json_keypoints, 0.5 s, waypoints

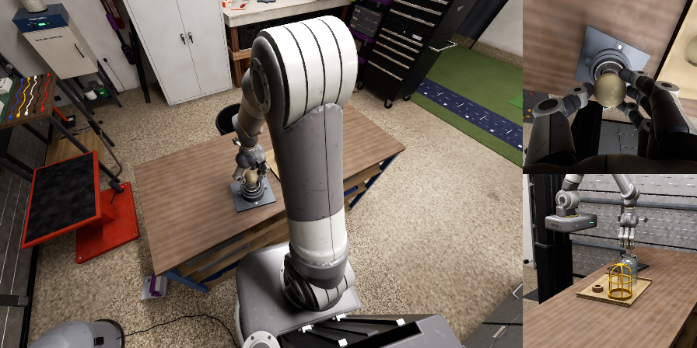R 491 61 151, 0 0 -100, 38 -92 0, 54, tips 0 -40 175, 30 23 178, 0 38 177, -30 21 178. Camera 11 139 838, 57 -14 -81, -25 -97 0
{"arm": {"points": [491.6, 60.2, 271.0, 477.0, 94.9, 151.2, 505.5, 26.3, 150.9], "thumb": [0.0, -39.8, 175.5], "index": [30.3, 22.5, 178.5], "middle": [0.0, 37.8, 177.4], "ring": [-30.3, 21.2, 177.7]}}

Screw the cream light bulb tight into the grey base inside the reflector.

{"arm": {"points": [490.9, 62.2, 270.7, 508.5, 85.7, 150.7, 472.6, 38.5, 150.8], "thumb": [0.0, -32.7, 174.2], "index": [30.3, 17.6, 176.6], "middle": [0.0, 33.9, 176.7], "ring": [-30.3, 17.9, 176.6]}}
